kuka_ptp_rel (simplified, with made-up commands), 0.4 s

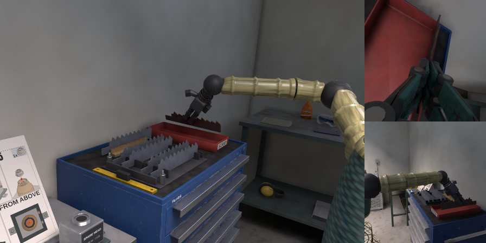R joints 150 71 32 98 74 63 27, 785 -677 1058, 55 -33 -77, -11 -94 32, 3. Torso joints 553. Base. Camera 263 624 1398, 38 -89 -25, -91 -41 7

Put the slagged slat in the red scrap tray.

PTP_REL {A1 -0.03, A2 -0.25, A3 -0.04, A4 0.50, A5 -0.35, A6 0.21, A7 0.66}
GRIP(0.4)
